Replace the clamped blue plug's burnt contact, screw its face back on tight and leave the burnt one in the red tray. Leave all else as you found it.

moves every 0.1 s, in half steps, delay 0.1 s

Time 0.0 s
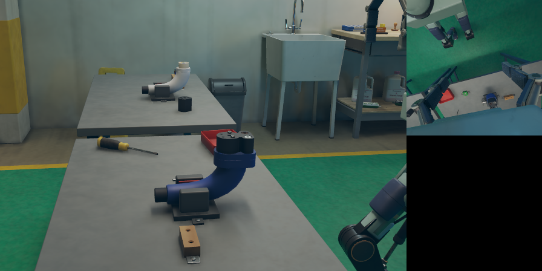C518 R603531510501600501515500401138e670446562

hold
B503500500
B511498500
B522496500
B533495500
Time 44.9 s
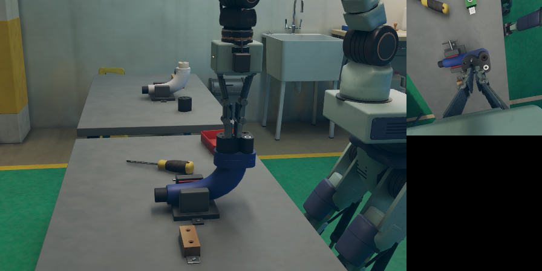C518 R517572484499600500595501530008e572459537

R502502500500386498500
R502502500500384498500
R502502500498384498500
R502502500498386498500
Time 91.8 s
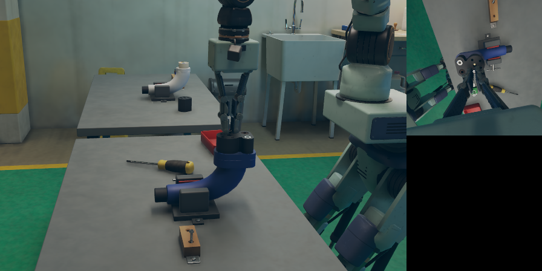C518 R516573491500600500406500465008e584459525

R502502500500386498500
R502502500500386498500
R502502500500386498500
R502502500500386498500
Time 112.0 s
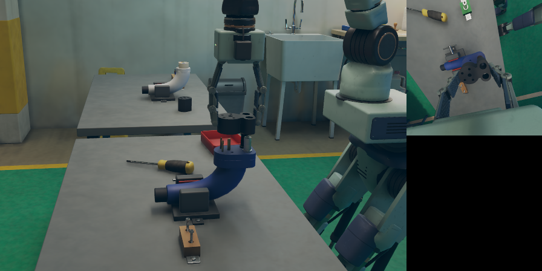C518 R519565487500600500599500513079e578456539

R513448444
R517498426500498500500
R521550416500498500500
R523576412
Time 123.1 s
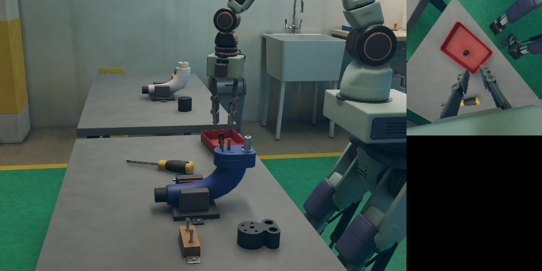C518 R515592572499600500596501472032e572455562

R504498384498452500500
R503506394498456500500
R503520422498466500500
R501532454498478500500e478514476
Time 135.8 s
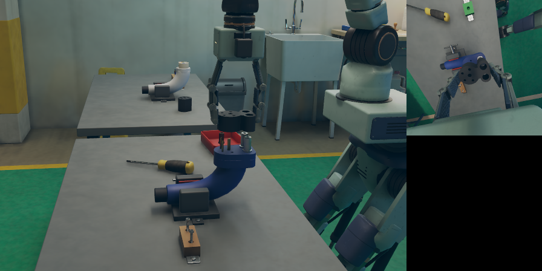C518 R519567488500600500598500518079e578456539

hold
R500498500
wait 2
R500508500
R500516500
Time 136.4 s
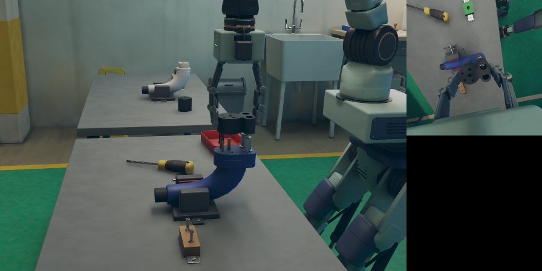C518 R519567488500600500598500518079e578456538

R500518500
R500516500
R500518500
R500520500
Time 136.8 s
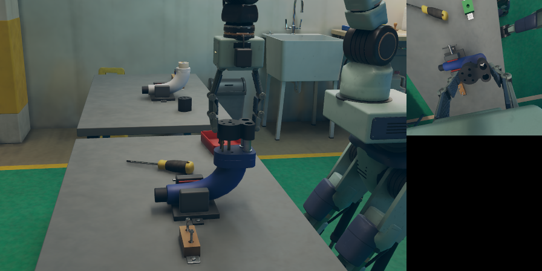C518 R519571488500600500598500518079e576457538

R500522500
R500524500
R500526500
R500524500
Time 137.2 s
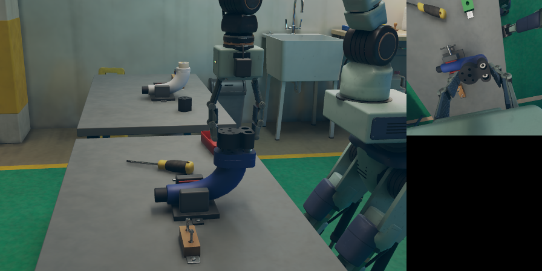C518 R519576488500600500598500518079e574458536

R500514500
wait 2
R500504500
R500502500500500500513
hold
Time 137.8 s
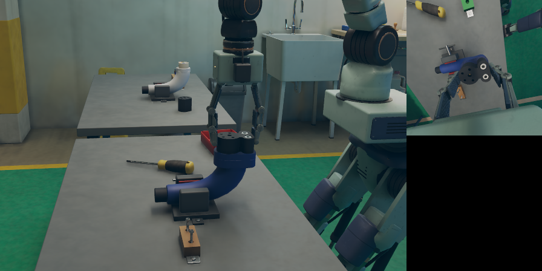C518 R519578488500600500598500518079e573459535

hold
hold
R500494500
R500472500
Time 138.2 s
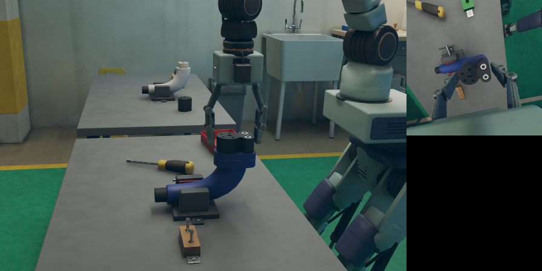C518 R519578488500600500598500518092e573459535

R500446498500498500500
R494426486500488500500
R486424468500476500460
R471456436500460500460
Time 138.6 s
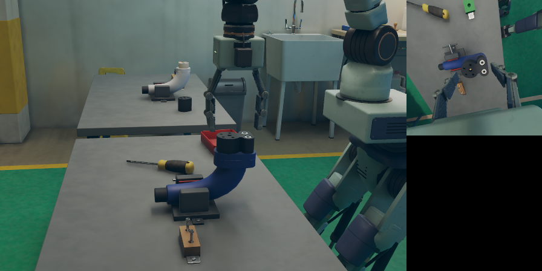C518 R518568487500600500598500521092e576457538

R459498411502450498460e451544445
R453530393502446498460
R455546393500448500460
R455548397498448502469
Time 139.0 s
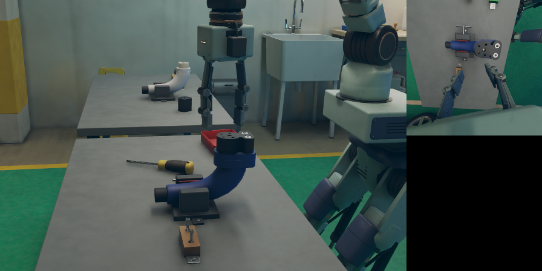C518 R511565470501600501585499553055e568465528

R455550399498450502500
R459566405498450502500
R465582418498450500500
R475594442498456500500
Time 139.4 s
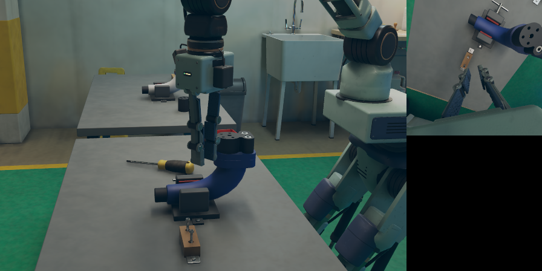C518 R501576448501600501559499581024e555486513

R483600462498464502500
R490586478498474502500
R494562488498482502500
R498532494498490502500
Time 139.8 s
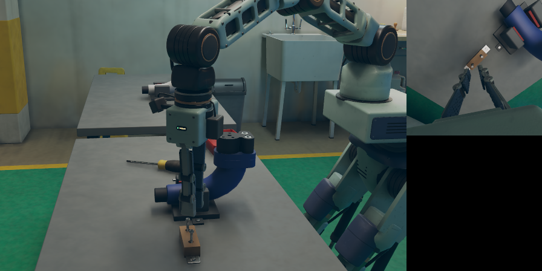C518 R497595439501600501535499594024e549504505

R500510498
hold
hold
hold
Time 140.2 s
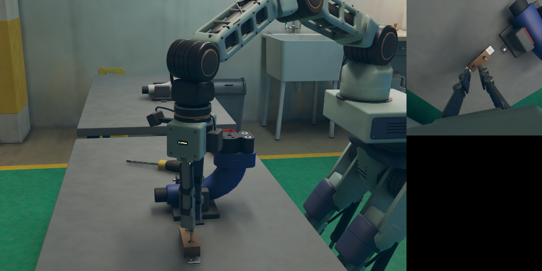C518 R497599438500600500530500595024e549506504

R500512500498500500500
R500524498
R502526500
R500520500
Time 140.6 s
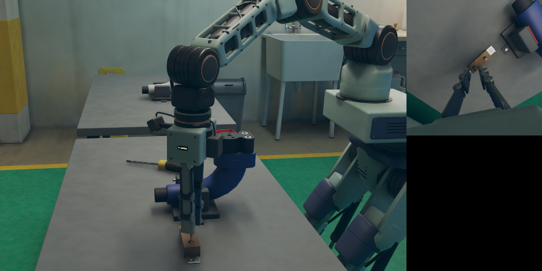C518 R497603438500600500530500595024e548507505

R500512500
hold
hold
R500498500500500500476
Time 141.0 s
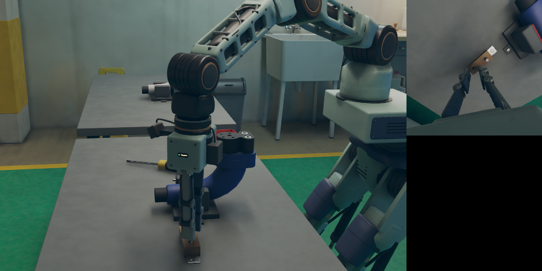C518 R497605438500600500530500595024e548508504

hold
hold
hold
hold
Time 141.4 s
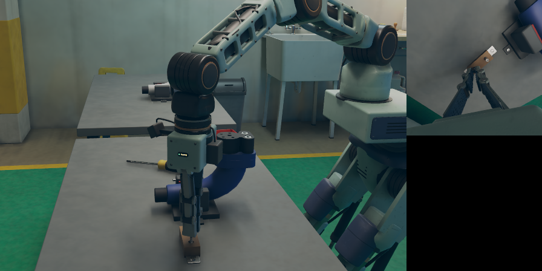C518 R497605438500600500530500595008e548508504

hold
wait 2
R500482500
R500462500
R502444506500502500500
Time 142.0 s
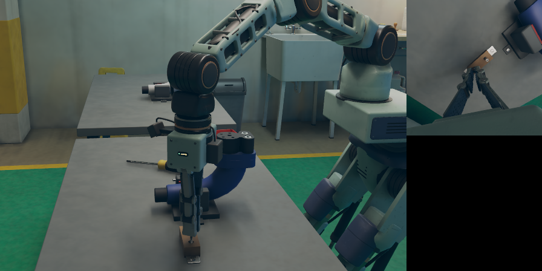C518 R497604438500600500530500595008e548508504

R506438514
R512422528500504498500
R519412542500508498500
R527414560502508500500
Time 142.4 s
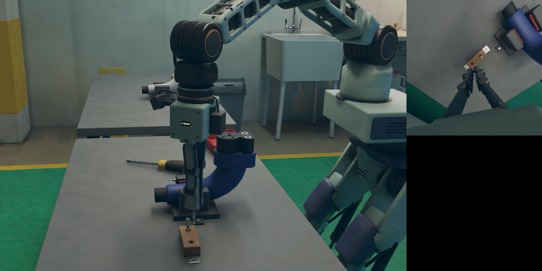C518 R498590441500600499532501595008e550497509

R535424574502508500500
R537432582502508498500
R537432586502510498500
R537434584502510496500
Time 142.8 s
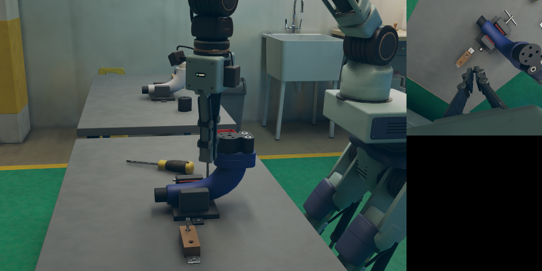C518 R505573456499600499538501593008e557476522

R537436582502508498500
R537446582502508498500
R537458578502508498500
R527490562502506498500
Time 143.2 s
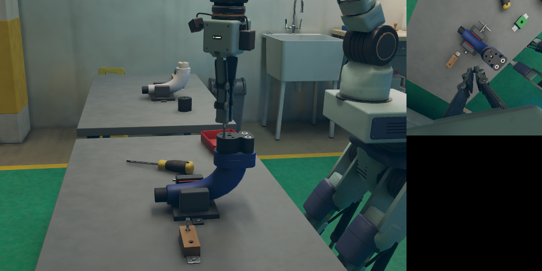C518 R513559474499600500544501590008e569461536

R519516542502504498500
R508520520
hold
hold
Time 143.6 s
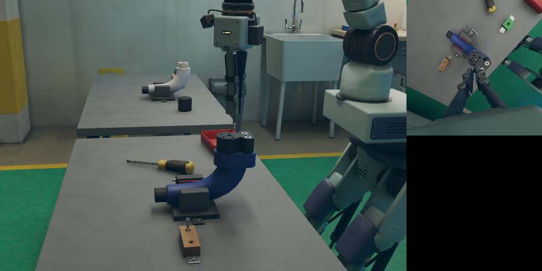C518 R518560484500600500547500588008e574457541

hold
hold
R498510500498502502500
R498520500496502502500
R498520500496500502500
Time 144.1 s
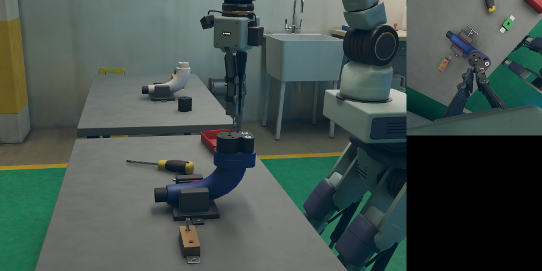C518 R518561484500600500547500588008e574457541

R500518500
R500516500
R500514500
R500508500
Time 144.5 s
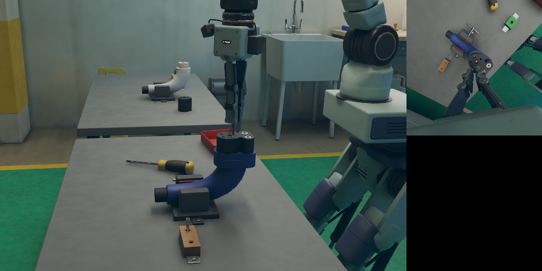C518 R517565484499600498547502588008e573457541

hold
hold
R500516500
R500530500
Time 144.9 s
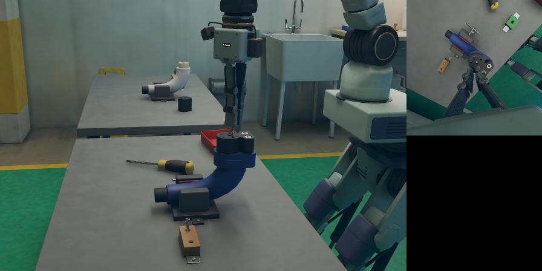C518 R517566484499600498547502588008e573457541

R500536500e494508486
R500530500
R502518500
R500506498
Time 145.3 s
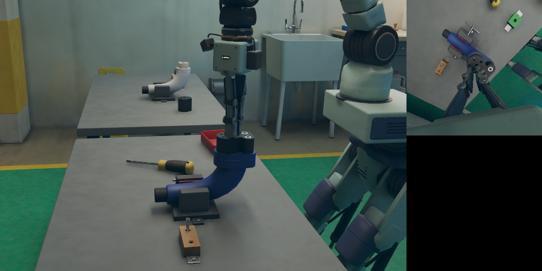C518 R517572484499600498547502588008e571459539

hold
hold
R500504498500550500500
R498502498500598500500
R498502498500616500500
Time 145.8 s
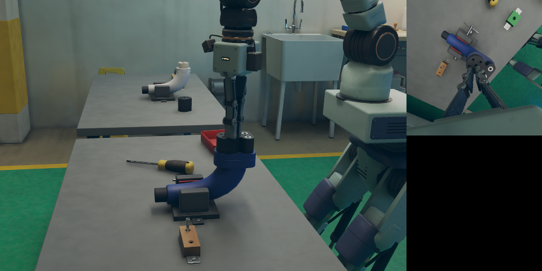C518 R517572484499600498559502580008e572459538

R498502498500618500500
R498502498500618500500
R496502500500620502500
R496500500500620502500
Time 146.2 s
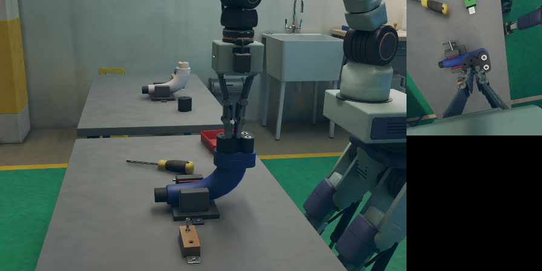C518 R518573484498600500600502507008e575459534

R496500500500620500500
R496500500500620500500
R496500502502620502500
R496500502502618502500
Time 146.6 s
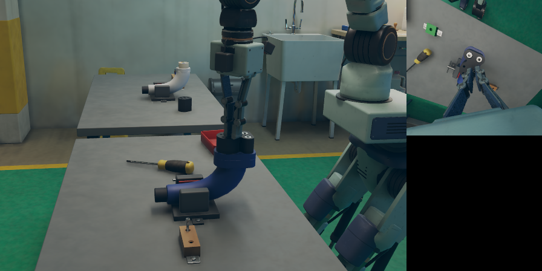C518 R518573484500600501568501427008e577459529

R496500502500618502500
R496500504500618502500
R496500504500618502500e518506474
R496500504502620502500
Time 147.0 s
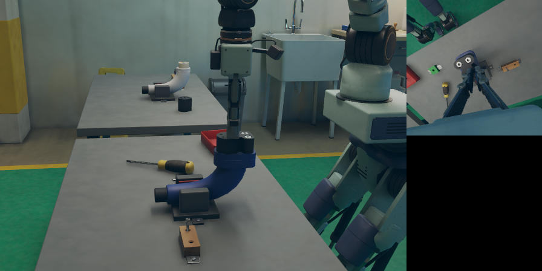C518 R518573484501600501488501401008e580460525

R498500504502620502500
R498500504500620502500
R498500504500618502500
R498500504502618500500
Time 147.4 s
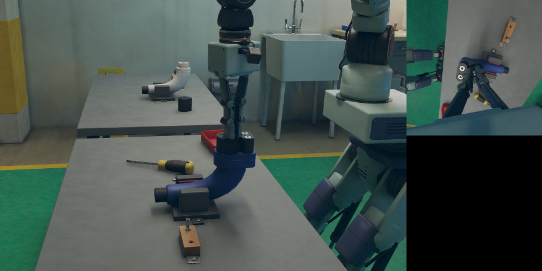C518 R518573484502600500415502447008e584461520

R498500504502620500500
R500500504502620502500
R500498502500620502500
R500498502500620500500
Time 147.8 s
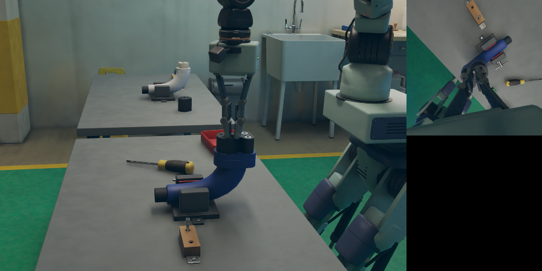C518 R518573484502600499405502531008e587463516

R500498502500610500500
R500498502502568500500
R498498502502526500500
hold
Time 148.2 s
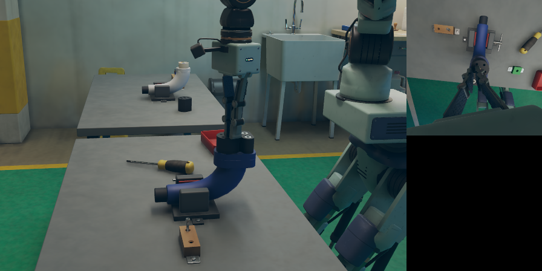C518 R518573484501600498451502587008e591464512

hold
R500498500502452502510
R500498500504404502506
R498498500502386500500
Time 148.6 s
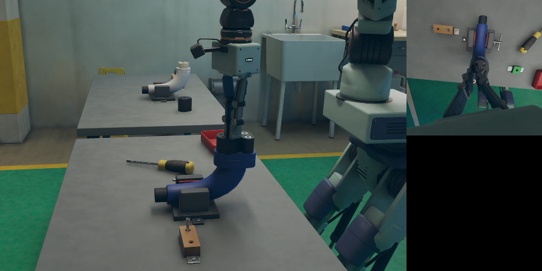C518 R518573484501600499441501581008e591464512

R500500500502384500500
R500500500500384500500e486492520
R502500500500384498500
R500500500500384498500
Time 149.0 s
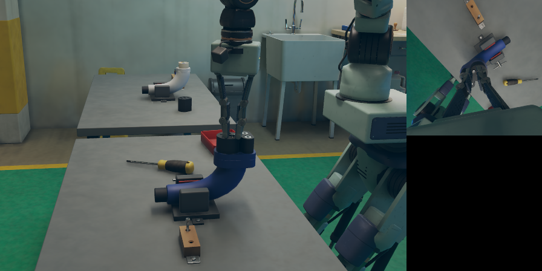C518 R517573484500600500400500508014e587462517

R500500500500386498500
R500500500500384500500
R500500500500386500500
R500500500500386498500
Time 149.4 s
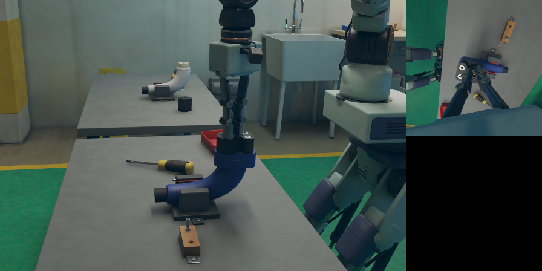C518 R517573484500600500430500429014e583460522

R500500498500386498500
R500500500500386500500
R500500500500384500500
R500500500500384498500
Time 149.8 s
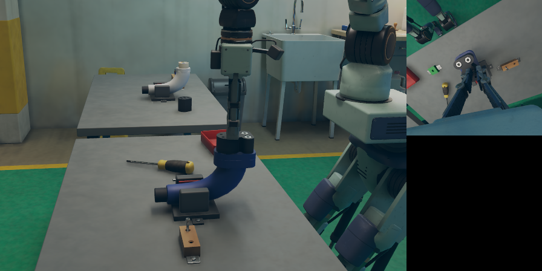C518 R517573484500600500508500400014e580459527

R500502500500384498500
R500502500500386500500e490498514
R502500500500386500500
R502500498500384498500
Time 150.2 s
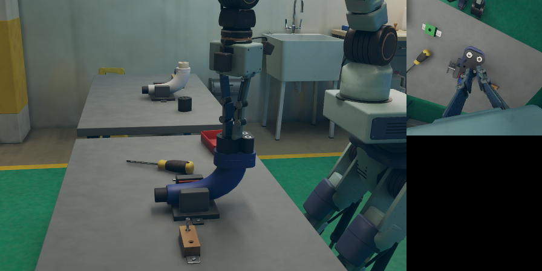C518 R517573484499600500581500442014e577459531

R500500500500384498500
R500502500500386500500
R500502500500384500500
R500502502500386500500
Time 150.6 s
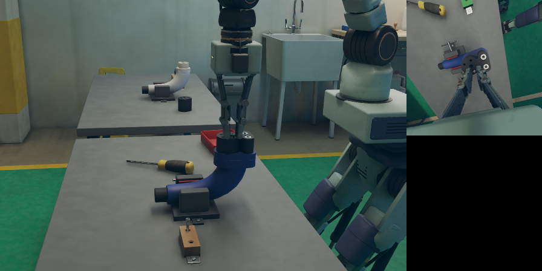C518 R517573484500600500597500525014e573459535

R498502502500384500500
R500502500500384500500
R500502500500386498500e486504514
R500502500500386498500
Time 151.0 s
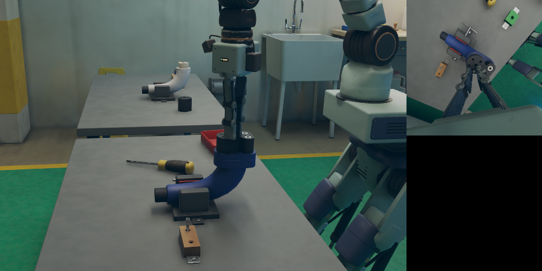C518 R517573484500600500544500590014e570460539

R502502498500384500500
R500502500498384500500
R500502500498394500500
R500502500500432500500
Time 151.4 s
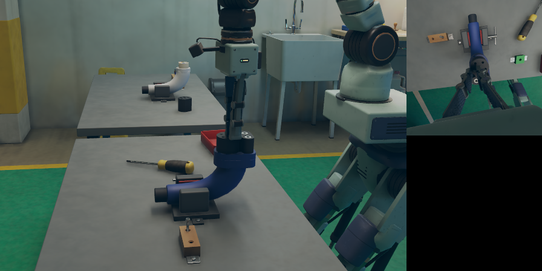C518 R518573484500600500460500592014e566461543

R500502498
hold
hold
R500502498498548500486
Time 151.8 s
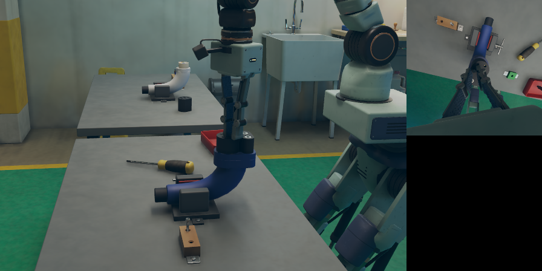C518 R518573484500600500435500576014e565461544

R500502498500596500500
R502502500500616500500
R502500498500616500500
R500500500500614500500
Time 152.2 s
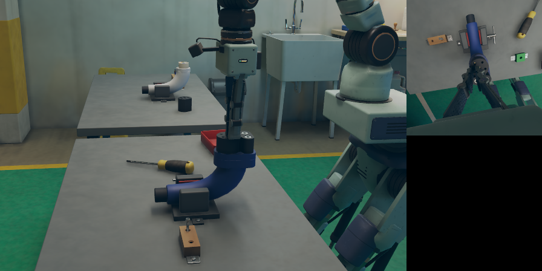C518 R517573484500600500486500599008e567460542

R500500500500614500500
R500500500500616500500
R500500498500616500500e520496476
R500500500500616500500
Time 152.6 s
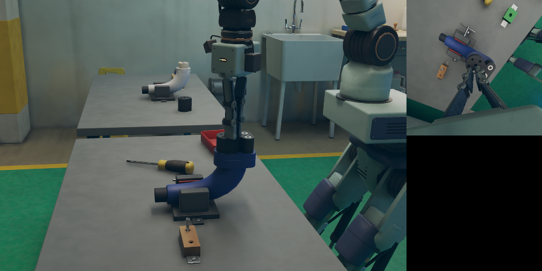C518 R517573484500600500566500575008e571459538

R500500500500616500500
R500500500500616500500
R500500500500616500500
R500500500500616500500
